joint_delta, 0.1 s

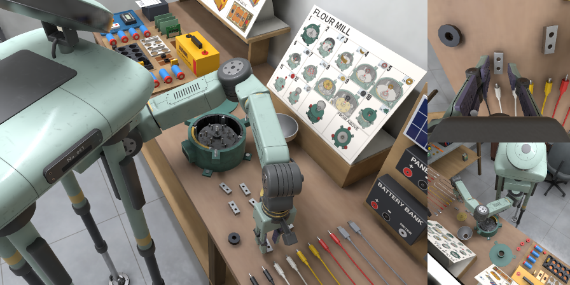R joints 35 107 86 106 72 89 -14, 227 -476 838, 0 0 -100, 80 -60 0, 30. Torso joints 551. Base. Camera -224 -598 1651, 59 38 -71, 53 -85 0

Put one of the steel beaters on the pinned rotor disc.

R501490514508514488498500
